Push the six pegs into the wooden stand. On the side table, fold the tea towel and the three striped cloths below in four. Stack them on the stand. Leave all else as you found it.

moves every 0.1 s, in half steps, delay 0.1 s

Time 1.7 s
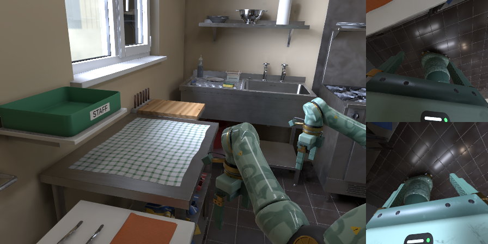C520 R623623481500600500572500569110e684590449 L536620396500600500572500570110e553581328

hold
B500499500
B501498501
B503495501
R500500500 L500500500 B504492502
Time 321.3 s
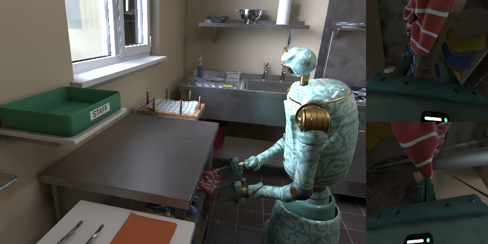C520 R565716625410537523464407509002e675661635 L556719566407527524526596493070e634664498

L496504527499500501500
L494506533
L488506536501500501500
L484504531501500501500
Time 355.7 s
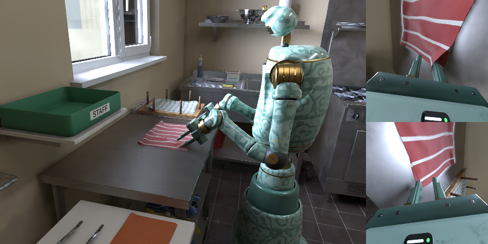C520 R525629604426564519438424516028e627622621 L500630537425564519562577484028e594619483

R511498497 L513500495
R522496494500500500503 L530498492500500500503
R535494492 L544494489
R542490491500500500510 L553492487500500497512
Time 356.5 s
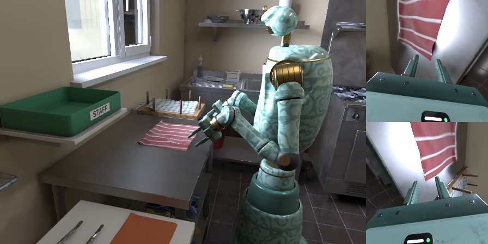C520 R537625601428567518435426517041e635622617 L515626533428567518565574483041e604618479

Re465502557
R506492500500500497506e473500537 L506492500500500497506
R517478497498500496500e490500496 L517478497498500496500
R518476495498500496500e497500486 L518474495498500496500
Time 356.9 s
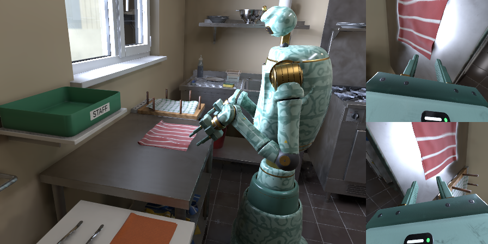C520 R538624601429568518434427517047e629622626 L516625533429568518566573483043e604618480

R511488497e486498506 L508486497
R501496499500500497503e478496526 L501496499499500499503
R503494500e485498513 L503494500499500499500
R510486498500500497500e497500492 L506488500500500497500
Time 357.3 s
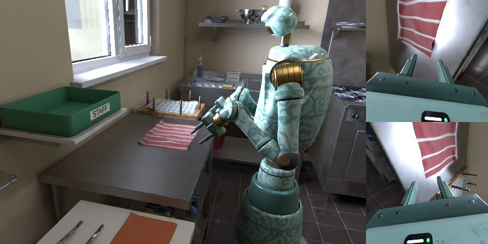C520 R540621600431570518432428517050e627622627 L518622532430570517567572483050e604619482

R508488497 L506490500
R503494500 L503494500
hold
hold
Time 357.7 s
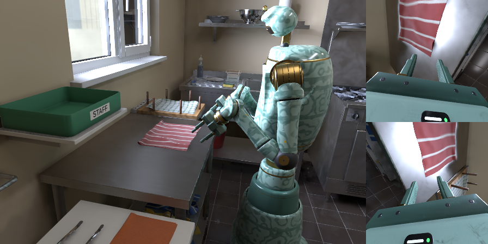C520 R542619600431571518432429517050e627622626 L519620532431570517568571483050e604619483

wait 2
R497496497494506497503 L490496504494506497503
R491492497489512497506 L476492510489514497506
R486492495483518495500 L462490516483518498500
R484490493481522493500e478498451 L458488521482520496500
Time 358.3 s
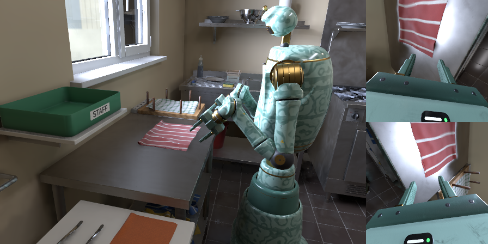C520 R541618600433572517432431523056e626622622 L516619533433572518568569476056e599620485

R490492496487516496500e470498491 L472490515487514496500
Re470498532 L490496504496506499500
Re470498549
R497498497496504499504e474496525 L490496507496506499504
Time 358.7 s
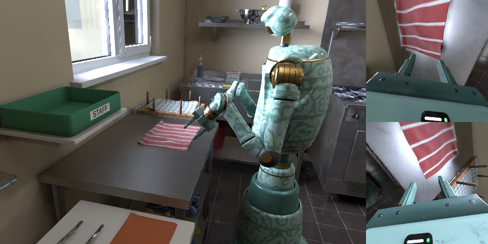C520 R538617599437576518433436537056e620622619 L510618536436575518567565464056e589620488

R487494493487514496500e481496474 L469494518486516497500e452496527
R486494492484518496500e484496462 L466494518484516496500e450494527
R493496496491510497500e484496493 L483496509491508497500e473496513
R500496500497502500504e482496519 L497496503497502500504
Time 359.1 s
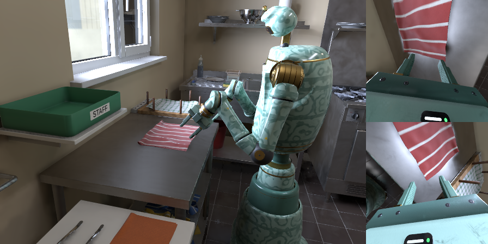C520 R536616598440578517435440547060e616621618 L505617539439578517564561453060e582619492

R497498497493508499500e484496502 L489496509494508500500
R488496492486518495500 L468496519486518497500
R487496490486516495500e482494475 L469496518487516496500
R494498494e476496516 L487498507494506497500
